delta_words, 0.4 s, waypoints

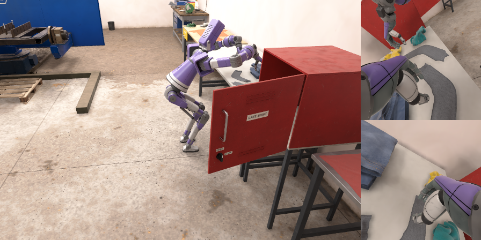R 733 781 2310, -4 100 1, 99 4 -14, 41, tips 15 19 125, 21 75 126, 4 75 125, -12 76 122. L 600 781 2587, -1 100 4, -31 -4 95, 42, tips 15 -18 124, 21 -75 125, 4 -75 125, -12 -75 122. Base. Camera 1742, 0 50 87, 100 0 0

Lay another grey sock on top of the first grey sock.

R right 65 down 30 near 57 ccw 12 tipright 2 open 1t500500500i500500500m500500500r500500500 L left 30 down 29 near 162 tipnear 3 ccw 14 tipright 1 close 1t500500500i500500500m500500500r500500500 B500500500
